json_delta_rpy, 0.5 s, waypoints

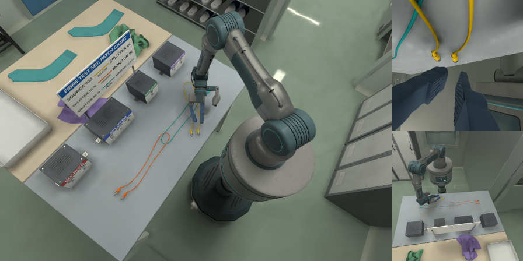R 353 -74 58, -47 74 -49, -88 -44 17, 17. Base. Camera 202 390 1082, 13 -37 -92, -86 -50 8

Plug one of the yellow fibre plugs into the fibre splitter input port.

{"arm": {"position": {"x": -4.7, "y": 11.6, "z": -4.8}, "rotation": {"roll": 0.1, "pitch": 0.0, "yaw": 3.5}}}
